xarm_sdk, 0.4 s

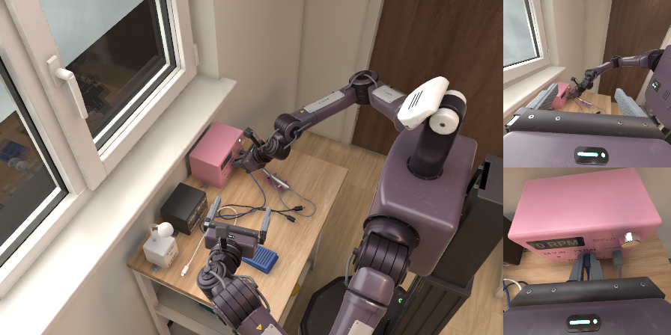R 622 -141 56, 71 0 -70, -1 -100 -1, 12. L 406 232 400, 20 -97 -11, -98 -20 -2, 110. Base. Camera 107 792 1309, 28 -57 -77, -90 -43 -1
right.set_servo_cartesian([621.6, -141.2, 56.4, -179.4, -45.5, -0.9])
right.set_gripper_position(90)
left.set_servo_cartesian([405.9, 232.0, 399.8, -167.4, -83.6, -90.8])
left.set_gripper_position(850)
base.move(0.0, 0.0, 0.0)

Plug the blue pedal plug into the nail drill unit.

right.set_servo_cartesian([619.5, -141.2, 56.6, -179.5, -45.4, -0.9])
right.set_gripper_position(181)
left.set_servo_cartesian([405.2, 231.8, 400.1, -166.3, -83.5, -91.9])
base.move(-0.2, 0.0, 0.0)
